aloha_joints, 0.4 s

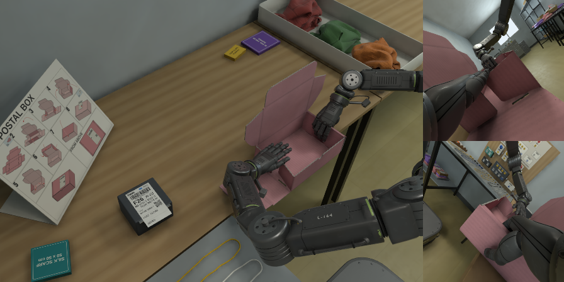R joints 52 42 -68 87 107 -63 -72, 472 -101 29, -3 17 -99, -16 97 17, 11, tips 13 28 104, 18 53 107, 3 50 106, -11 48 100, -23 45 89. L joints 51 48 -78 78 143 -50 -94, 489 129 14, -1 -48 -88, -10 87 -47, 23, tips 40 -89 62, 22 -121 81, 3 -129 86, -15 -122 82, -33 -103 73. Torso joints 697. Base. Camera -7 832 1076, 50 -44 -74, -65 -76 1
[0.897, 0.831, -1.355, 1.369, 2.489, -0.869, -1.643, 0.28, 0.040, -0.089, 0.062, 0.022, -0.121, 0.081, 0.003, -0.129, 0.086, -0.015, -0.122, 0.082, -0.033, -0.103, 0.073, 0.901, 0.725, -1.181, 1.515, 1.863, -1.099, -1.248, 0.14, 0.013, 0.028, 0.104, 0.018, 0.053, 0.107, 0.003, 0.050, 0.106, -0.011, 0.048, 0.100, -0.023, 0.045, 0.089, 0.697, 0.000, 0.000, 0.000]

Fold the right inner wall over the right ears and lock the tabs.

[0.894, 0.820, -1.359, 1.347, 2.495, -0.883, -1.638, 0.29, 0.042, -0.088, 0.063, 0.023, -0.121, 0.080, 0.003, -0.129, 0.086, -0.015, -0.121, 0.082, -0.034, -0.103, 0.070, 0.898, 0.729, -1.179, 1.519, 1.862, -1.088, -1.243, 0.00, 0.014, 0.049, 0.095, 0.018, 0.048, 0.106, 0.004, 0.043, 0.103, -0.010, 0.041, 0.096, -0.020, 0.039, 0.086, 0.696, 0.000, 0.000, 0.000]
